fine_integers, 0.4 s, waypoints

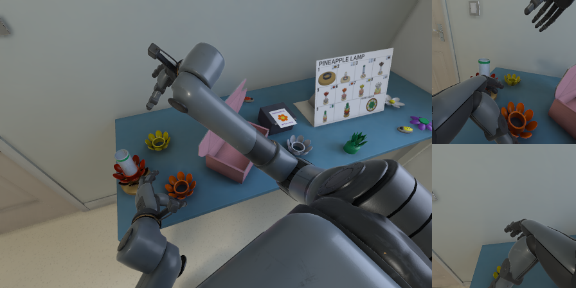R 602 -175 308, 40 57 -72, 82 -57 0, 96, tips 17 -20 118, 30 114 119, 6 114 120, -19 114 117. L 426 -88 93, 25 -64 -73, -96 -25 -10, 96, tips 17 19 118, 30 -112 120, 6 -113 121, -19 -113 118. Base. Head -35 50. Camera 113 -44 641, 53 -37 -77, -57 -82 0
60173,-17524,30819,-23243,-12260,-9433,9600,1678,-1996,11788,2989,11354,11947,560,11447,12034,-1871,11400,11685,42611,-8776,9291,20400,-16415,8979,9600,1704,1942,11795,2977,-11237,11986,560,-11295,12084,-1864,-11341,11785,0,0,0,-6121,8738

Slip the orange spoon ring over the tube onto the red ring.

60173,-17517,30826,-23244,-12260,-9433,9600,1648,-2069,11804,2992,11281,11923,560,11490,11991,-1921,11378,11692,44402,-13664,3855,20399,-16415,8980,9600,1713,1969,11784,2989,-11231,11990,560,-11301,12077,-1883,-11320,11721,-1,0,-2,-6092,8740
